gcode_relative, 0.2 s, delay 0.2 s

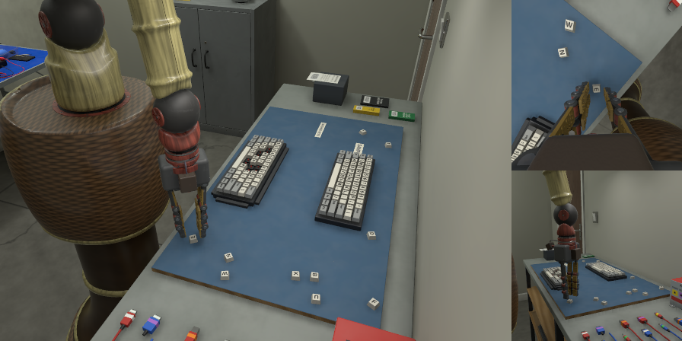R 322 -237 54, 0 0 -100, -91 -40 0, 28. Base. Camera 532 -876 657, -9 82 -57, 99 11 0

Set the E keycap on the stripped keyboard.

G91 G1 X1.0 Y-0.2 Z-6.6
